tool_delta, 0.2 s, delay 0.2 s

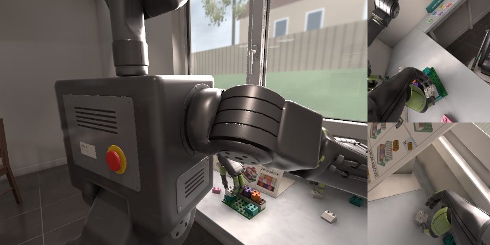R 513 428 676, 0 100 0, 27 0 96, 44, tips 15 18 124, 24 77 125, 7 76 125, -10 40 66, -22 39 60. L 168 423 661, 1 100 1, -58 0 81, 26, tips 15 -28 124, 23 -68 124, 5 -68 124, -10 -43 56, -22 -42 51. Base. Camera 1234, -1 22 97, 100 3 0

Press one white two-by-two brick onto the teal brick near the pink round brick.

R500500500500500500499t500500500i500500500m500500500r500500500l501501499 L497500503500500500485t503468487i499514496m500515494r500500500l501501501 B500500500
